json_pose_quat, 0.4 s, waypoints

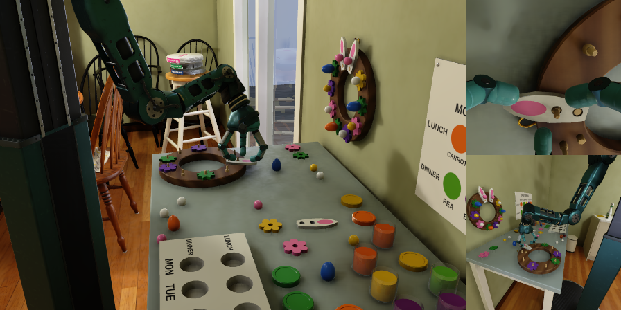R 304 319 42, -2 -4 -100, -98 20 1, 50, tips 0 -34 138, 27 16 136, -30 18 140. Base. Camera 710 -783 521, -34 86 -37, 93 36 -2
{"arm": {"position": [0.304, 0.319, 0.042], "rotation": [0.021, 0.634, -0.773, 0.011], "gripper": 0.050, "thumb": [0.000, -0.034, 0.138], "index": [0.027, 0.016, 0.136], "middle": [-0.030, 0.018, 0.140]}, "base": [0.000, 0.000, 0.000]}

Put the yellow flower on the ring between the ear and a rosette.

{"arm": {"position": [0.351, 0.251, 0.072], "rotation": [0.021, 0.634, -0.773, 0.010], "gripper": 0.051, "thumb": [0.000, -0.033, 0.138], "index": [0.029, 0.016, 0.138], "middle": [-0.029, 0.016, 0.138]}}
